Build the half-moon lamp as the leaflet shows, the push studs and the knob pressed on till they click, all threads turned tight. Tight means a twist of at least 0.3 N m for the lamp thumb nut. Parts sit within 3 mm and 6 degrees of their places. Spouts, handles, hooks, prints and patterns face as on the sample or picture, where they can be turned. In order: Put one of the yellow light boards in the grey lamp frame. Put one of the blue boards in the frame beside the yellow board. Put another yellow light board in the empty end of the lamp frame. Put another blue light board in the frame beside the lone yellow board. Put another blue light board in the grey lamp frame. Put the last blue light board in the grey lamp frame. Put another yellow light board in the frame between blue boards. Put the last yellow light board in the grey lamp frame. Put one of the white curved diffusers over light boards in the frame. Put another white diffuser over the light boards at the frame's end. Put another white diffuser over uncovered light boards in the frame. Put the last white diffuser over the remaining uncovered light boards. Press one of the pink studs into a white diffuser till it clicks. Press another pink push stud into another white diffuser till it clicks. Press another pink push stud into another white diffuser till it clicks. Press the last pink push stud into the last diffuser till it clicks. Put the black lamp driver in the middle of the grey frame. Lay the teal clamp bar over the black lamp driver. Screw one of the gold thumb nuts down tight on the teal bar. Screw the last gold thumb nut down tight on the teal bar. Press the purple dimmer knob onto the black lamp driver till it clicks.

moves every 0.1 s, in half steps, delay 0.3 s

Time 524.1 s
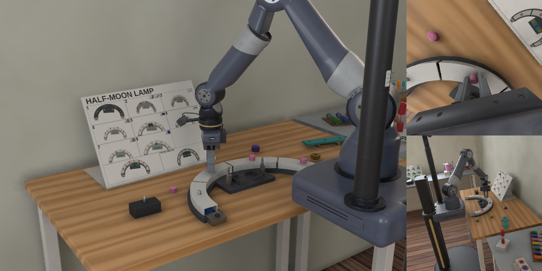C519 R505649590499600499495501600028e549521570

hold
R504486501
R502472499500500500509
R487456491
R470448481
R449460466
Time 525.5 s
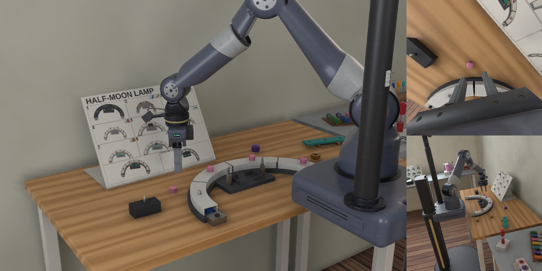C519 R480644574500600499495501600037e539527560

hold
R502498499500500500500
hold
hold
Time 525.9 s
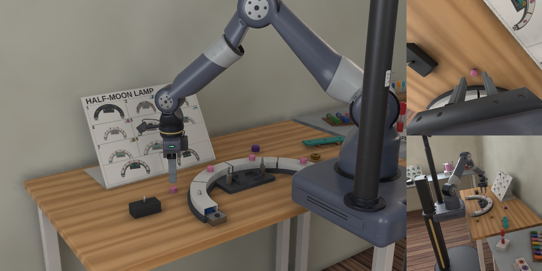C519 R478648573499600499495501600037e537529560

R502506501
R502516501
R502528499
R504536499
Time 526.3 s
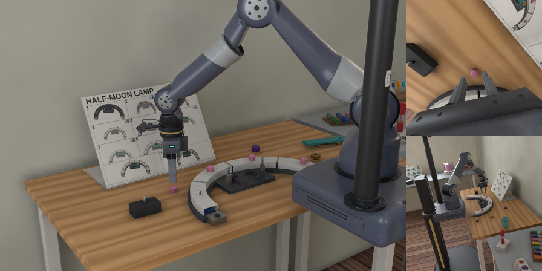C519 R478649573500600499495501600037e536530560

R504532499
R502522501501500502500
hold
R502502499
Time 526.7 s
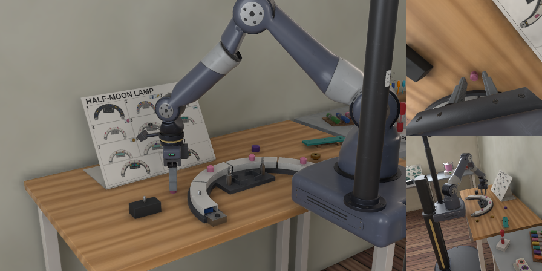C519 R479656573500600499495501600037e533534561

hold
R502498499500500500472
hold
hold
hold
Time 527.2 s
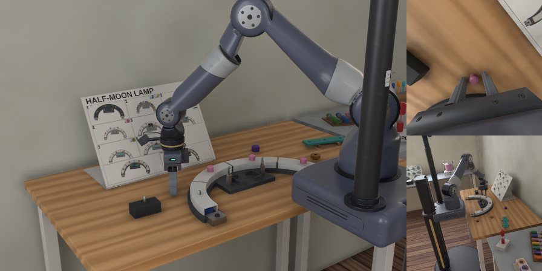C519 R478658573499600499495501600037e533535561

hold
hold
hold
hold
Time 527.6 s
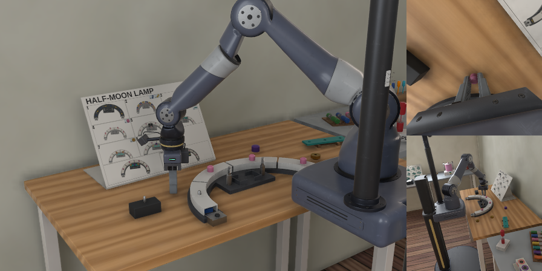C519 R478657573499600499495501600018e533535561

R502486499
R502470499
R505448496
R512432491
R528430472
R543438451
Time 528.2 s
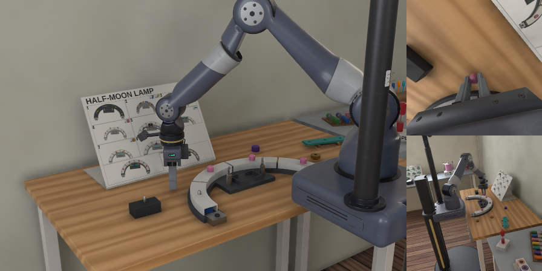C519 R479651573499600499495501600018e536531560

R554464440
R560486432
R559508434
R549520445
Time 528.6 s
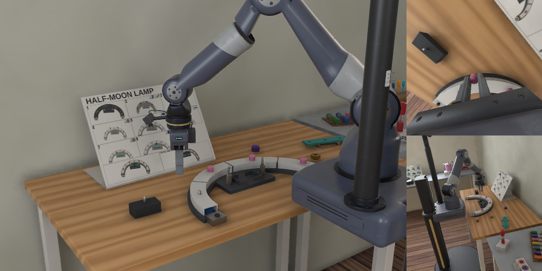C519 R487639564499600499495501600018e545519554

R532526466
R515524486
R507516496
hold
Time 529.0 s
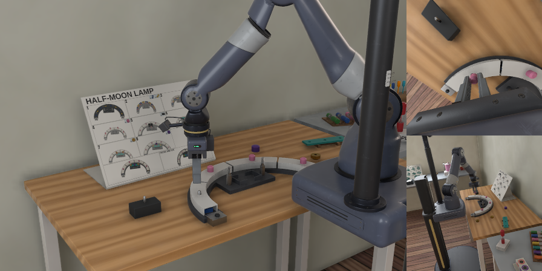C519 R497643552499600499495501600018e548516548

hold
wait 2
R502502501
R502506501
R502510501
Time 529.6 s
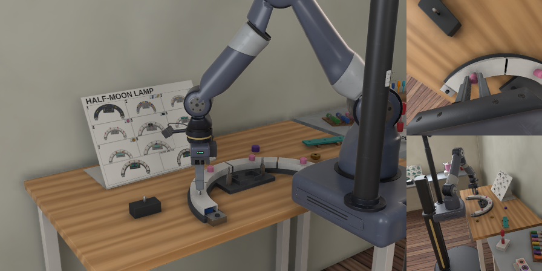C519 R497645552499600499495501600018e547517548

R502510501
R502508501
R502508499
R502510499
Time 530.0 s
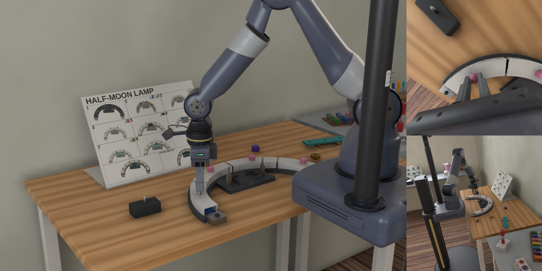C519 R498647552499600499495501600018e545518548

R502510499
R502510501
R502508501
R502508501
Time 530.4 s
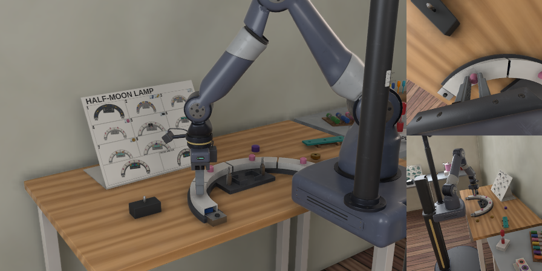C519 R498649552499600499495501600018e544520548

hold
hold
R502502501
R502498501500500500510
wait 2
